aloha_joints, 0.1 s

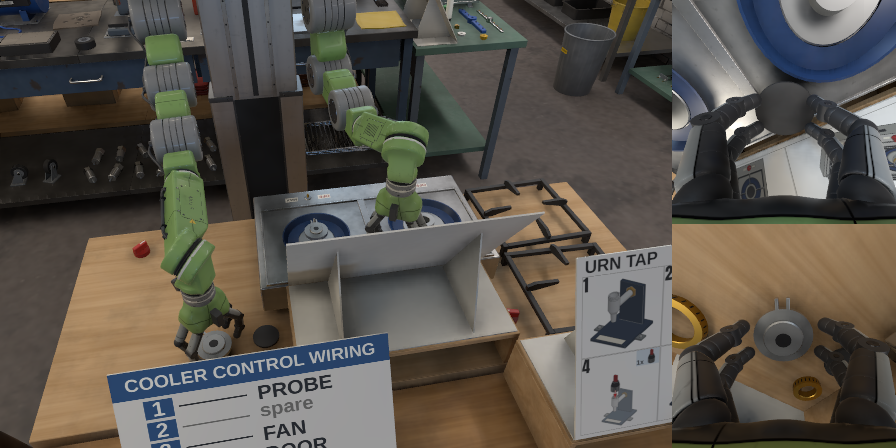R joints -6 47 17 24 146 107 22, 672 -138 31, -1 0 -100, -64 77 0, 75, tips 18 -45 146, 18 46 146, -18 45 146, -18 -45 146. L joints 9 0 73 38 124 144 -6, 550 268 131, 0 -1 -100, 51 86 0, 49, tips 19 32 146, 18 -33 147, -18 -32 147, -18 35 146. Torso joints 704. Base. Camera 1299 19 880, -74 12 -66, 16 99 -1
[0.154, 0.005, 1.272, 0.663, 2.158, 2.510, -0.104, 0.39, 0.019, 0.032, 0.146, 0.018, -0.033, 0.147, -0.018, -0.032, 0.147, -0.018, 0.035, 0.146, -0.099, 0.814, 0.296, 0.422, 2.552, 1.859, 0.382, 0.59, 0.018, -0.045, 0.146, 0.018, 0.046, 0.146, -0.018, 0.045, 0.146, -0.018, -0.045, 0.146, 0.704, 0.000, 0.000, 0.000]

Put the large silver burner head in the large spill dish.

[0.154, 0.004, 1.275, 0.662, 2.156, 2.512, -0.106, 0.27, 0.018, 0.016, 0.142, 0.018, -0.007, 0.139, -0.018, -0.007, 0.139, -0.018, 0.008, 0.139, -0.099, 0.818, 0.278, 0.424, 2.564, 1.835, 0.393, 0.55, 0.018, -0.041, 0.146, 0.018, 0.041, 0.146, -0.018, 0.041, 0.146, -0.018, -0.041, 0.146, 0.705, 0.000, 0.000, 0.000]
